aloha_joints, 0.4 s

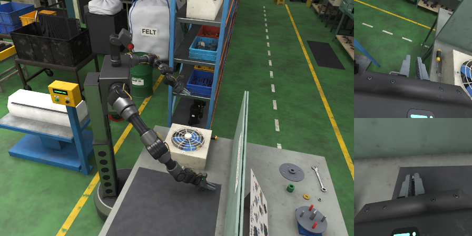R joints 54 48 -120 56 24 -17 -70, 642 -546 8, 84 -10 -53, -11 -99 0, 10. L joints 60 51 -75 123 -38 -58 -70, 584 225 250, 80 -17 -57, -21 -98 0, 16. Torso joints 911. Base. Camera 228 -1582 1363, 12 79 -60, 99 -12 4
[1.055, 0.886, -1.318, 2.149, -0.655, -1.018, -1.224, 0.14, 0.946, 0.841, -2.099, 0.970, 0.428, -0.298, -1.222, 0.09, 0.911, 0.000, 0.000, 0.000]

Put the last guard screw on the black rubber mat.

[1.056, 0.886, -1.318, 2.150, -0.657, -1.018, -1.223, 0.14, 0.945, 0.840, -2.099, 0.968, 0.428, -0.296, -1.221, 0.23, 0.911, 0.000, 0.000, 0.000]
